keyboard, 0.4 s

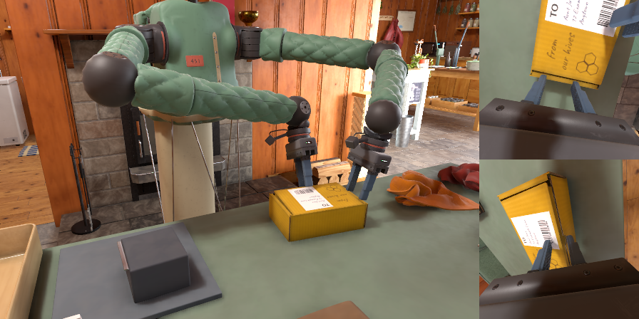R 181 377 867, 11 91 -41, -25 42 87, 31. L 315 386 825, -24 97 -7, -28 0 96, 49. Base. Camera 470, 0 33 94, 100 1 0

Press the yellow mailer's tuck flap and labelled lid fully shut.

R> d1 s7 L> f1
